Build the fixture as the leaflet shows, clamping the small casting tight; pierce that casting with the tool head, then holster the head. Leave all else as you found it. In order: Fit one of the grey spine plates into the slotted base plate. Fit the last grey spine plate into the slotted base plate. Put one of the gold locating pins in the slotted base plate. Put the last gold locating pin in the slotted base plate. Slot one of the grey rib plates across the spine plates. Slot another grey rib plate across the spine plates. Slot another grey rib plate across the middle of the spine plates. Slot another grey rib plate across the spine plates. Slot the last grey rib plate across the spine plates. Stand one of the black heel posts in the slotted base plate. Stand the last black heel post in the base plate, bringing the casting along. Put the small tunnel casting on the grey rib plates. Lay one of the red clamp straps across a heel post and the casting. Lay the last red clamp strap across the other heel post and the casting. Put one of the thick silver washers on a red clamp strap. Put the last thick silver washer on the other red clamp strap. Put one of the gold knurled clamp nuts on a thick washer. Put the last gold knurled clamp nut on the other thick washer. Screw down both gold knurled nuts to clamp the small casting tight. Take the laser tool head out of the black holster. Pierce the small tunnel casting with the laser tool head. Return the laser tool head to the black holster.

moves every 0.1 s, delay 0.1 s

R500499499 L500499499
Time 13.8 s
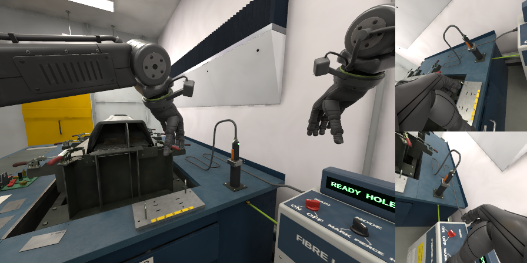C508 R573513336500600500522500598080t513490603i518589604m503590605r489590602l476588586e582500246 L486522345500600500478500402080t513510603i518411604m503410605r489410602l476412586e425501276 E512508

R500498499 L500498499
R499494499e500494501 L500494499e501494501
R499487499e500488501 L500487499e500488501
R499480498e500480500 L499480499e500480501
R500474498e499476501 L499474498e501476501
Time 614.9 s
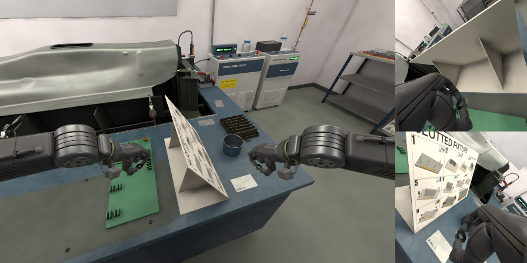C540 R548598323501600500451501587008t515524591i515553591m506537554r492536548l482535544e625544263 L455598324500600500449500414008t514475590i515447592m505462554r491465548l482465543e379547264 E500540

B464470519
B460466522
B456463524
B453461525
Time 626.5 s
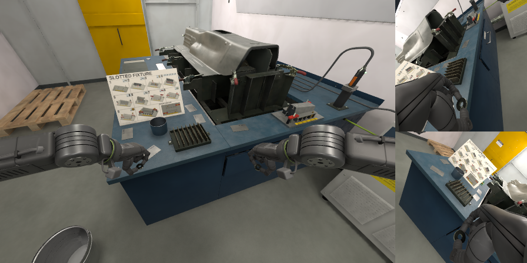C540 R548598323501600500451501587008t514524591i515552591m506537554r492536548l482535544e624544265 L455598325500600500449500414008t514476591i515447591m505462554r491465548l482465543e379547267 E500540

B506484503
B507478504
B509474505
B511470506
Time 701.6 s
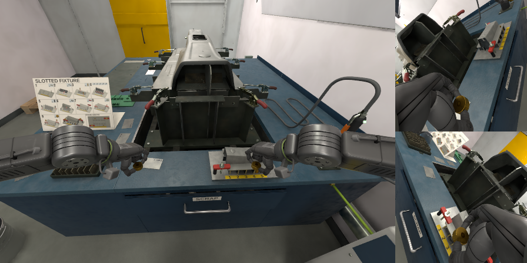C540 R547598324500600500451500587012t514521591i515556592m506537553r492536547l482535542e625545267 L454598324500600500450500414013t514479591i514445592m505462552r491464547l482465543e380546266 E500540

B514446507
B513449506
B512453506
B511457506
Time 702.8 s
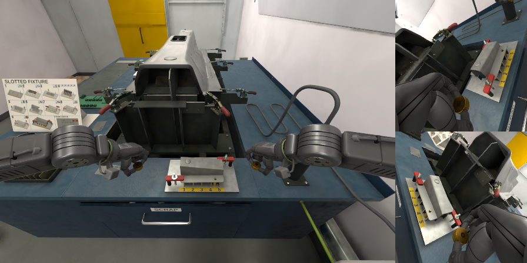C540 R546598324500600500451500587012t514521591i515556592m506537553r492536547l482535542e623545266 L454597324500600501450500414013t514479591i514445592m505462552r491464547l482465543e377546266 E500540

hold
hold
hold
hold
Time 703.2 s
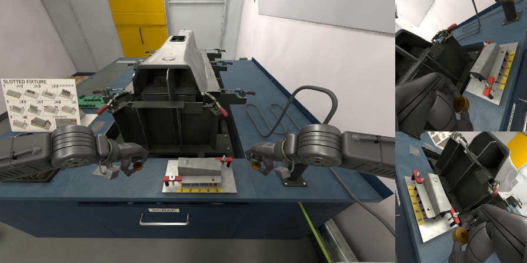C540 R547598324500600500451500587012t514521591i515556592m506537553r492536547l482535542e623545265 L454598324500600500450500414013t514479591i514445592m505462552r491464547l482465543e377546266 E500540

hold
L506503502500494500500
L512507504501489500500
L517511507501483501500
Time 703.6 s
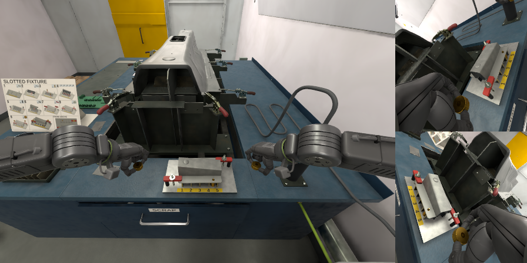C540 R547598324500600500451500587012t514521591i515556592m506537553r492536547l482535542e623545265 L455598325500600500453500412013t514479591i514445592m505462552r491464547l482465543e379546269 E500540

L521513508501480501500
L522514509501479501500
L523515509501478500500
L523514509501478500500e532499541
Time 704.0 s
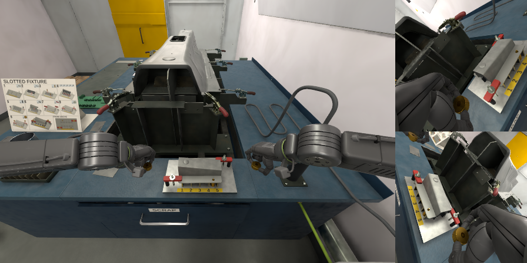C540 R547598324500600500451500587012t514521591i515556592m506537553r492536547l482535542e623544265 L462603328499600501474500403013t514479591i514445592m505462552r491464547l482465543e387545282 E500540

L523514509501478500500e536495540
L523514509502478500500e542491539
L522515509502478501500e545490537
L521516509502480501500e545491533
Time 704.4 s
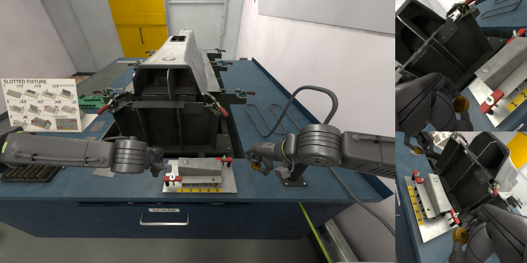C540 R547598324500600500451500587012t514521591i515556592m506537553r492536547l482535542e623544265 L470608331499600501500501400013t514479591i514445592m505462552r491464547l482465543e400543295 E500540

L519519507501482500500e544493528
L513523505501487500500e536496521
L507525503501492500500e529498515
L503518501e516499508
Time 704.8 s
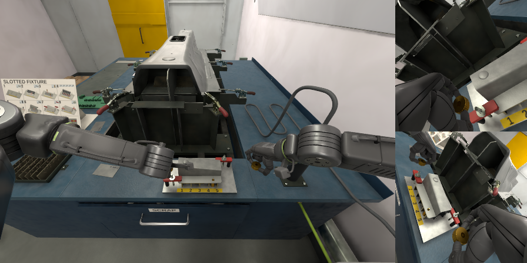C540 R547598324500600500451500587012t514521591i515556592m506537553r492536547l482535542e622544265 L475616334498600502520502402013t514479591i514445592m505462552r491464547l482465543e413541303 E500540

L500510499
hold
hold
hold
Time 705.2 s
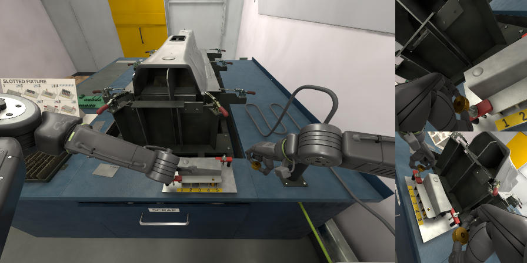C540 R547597324500600500451500587012t514521591i515556592m506537553r492536547l482535542e622544265 L476619334498600502522503402013t514479591i514445592m505462552r491464547l482465543e415541304 E500540

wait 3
L499501500499500501500e506496502
L499503500e507493502
L499504500499500502500e510492503
L499505500e507495502
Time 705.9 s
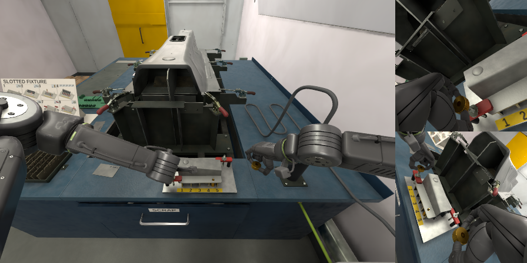C540 R547598324500600500451500587012t514521591i515556592m506537553r492536547l482535542e622545265 L476620334497600501522502402013t514479591i514445592m505462552r491464547l482465543e417540304 E500540

L499504500e506498502
L499505499t501496499
L500506499
L500507499
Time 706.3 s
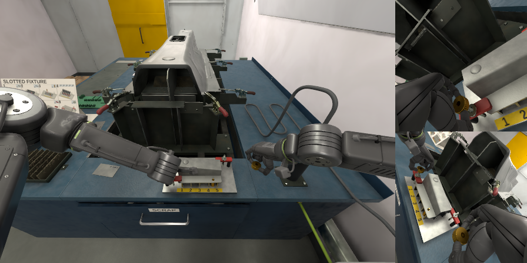C540 R547597324500600500451500587012t514521591i515556592m506537553r492536547l482535542e622544265 L475621334495600501522502402013t514479591i514445592m505462552r491464547l482465543e418539305 E500540

L500506499
L499505499
L499505499
L499505499
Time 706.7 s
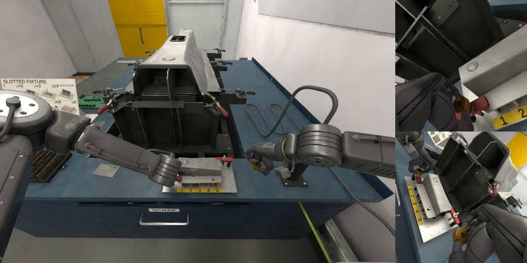C540 R547598324500600500451500587012t514521591i515556592m506537553r492536547l482535542e622544265 L476624334495600501522502402013t514479591i514445591m505462552r491464547l482465543e418541305 E500540

hold
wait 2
L499499499
hold
hold
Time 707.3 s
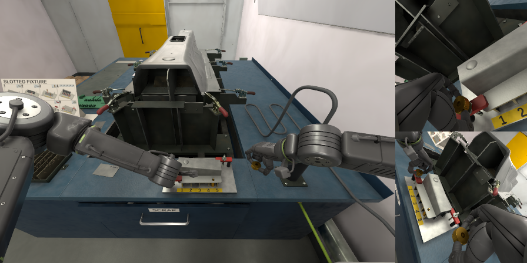C540 R547598324500600500451500587012t514521591i515556592m506537553r492536547l482535542e622545265 L476625334495600501522502402013t514479591i515445591m505462552r491464547l482465543e418541306 E500540

hold
L500500499t500497499i501504498
Lt500499500i500501500
Lt500501500i500499500
Lt500502500i500499500
L499500500t500503500i500498500
Lt500503500i500498500
Lt499504500i499497500
Lt499502500i499497500m500501502r500500501l500500501
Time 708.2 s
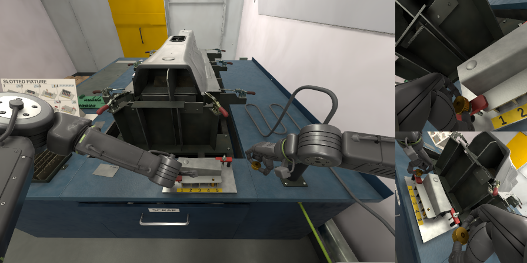C540 R547598324500600500451500587012t514521591i515556592m506537553r492536547l482535542e622544265 L476625334495600501522502402018t514483591i514442592m505462552r491464547l482465543e418541305 E500540

Lt500500499m500500505r500502503l500501503
Lm500500505r500501503l501503504
Lm500500505r500501505l500501503
Lt500499500i500499500m500500505l500500503
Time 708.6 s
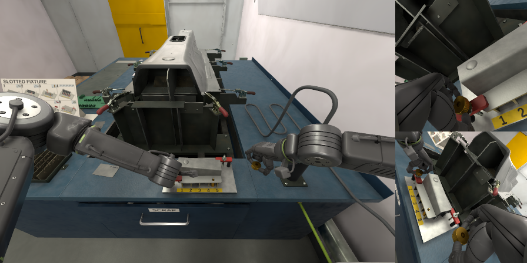C540 R547598324500600500451500587012t514521591i515556592m506537553r492536547l482535542e622544265 L476625334495600501522502402020t514483590i514439592m505463557r491465550l482467546e418541305 E500540

Lm500501504r500499503l500500503
Lr500500502l501501502
Lm500500501l501500501
Ll501500501
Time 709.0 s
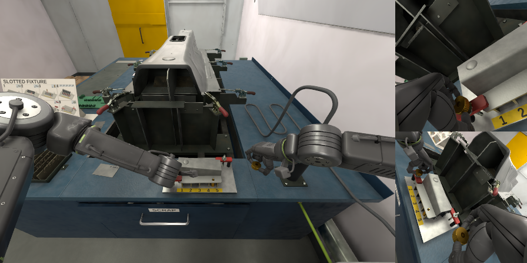C540 R547598324500600500451500587012t514521591i515556592m506537553r492536547l482535542e622544265 L476625334495600501522502402019t514483591i514439592m505463562r491466554l482467549e418541305 E500540

R499499500 Lr500501501l500500501
R494504509500501500500
R487510522500502501500
R480516536500503501500
R475520546501503502500
